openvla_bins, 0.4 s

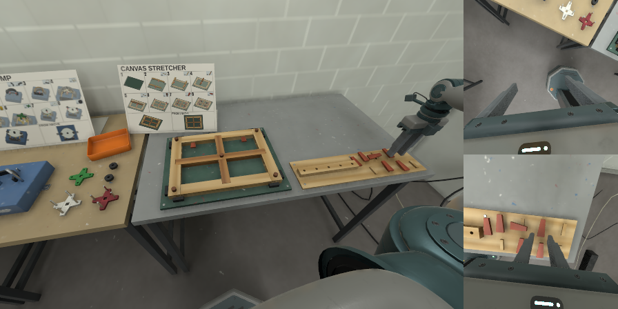R 658 -9 740, 0 70 72, 99 -10 10, 35. L -514 184 188, 0 70 72, 75 -48 45, 128. Base. Head -25 46. Camera 565, 0 -69 -72

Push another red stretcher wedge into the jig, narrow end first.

128 139 138 128 128 128 71 128 128 128 128 128 128 255 128 128 128 128 128
